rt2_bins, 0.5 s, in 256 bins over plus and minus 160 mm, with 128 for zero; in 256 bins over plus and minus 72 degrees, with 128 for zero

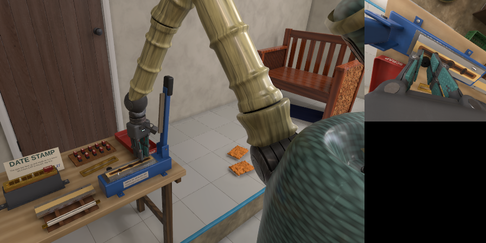R 428 -625 100, -1 0 -100, 78 63 -1, 20. Base. Camera 415 259 695, -16 -87 -46, -98 18 0

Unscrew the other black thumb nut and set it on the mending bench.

0 141 118 155 121 121 125 226 128 128 128
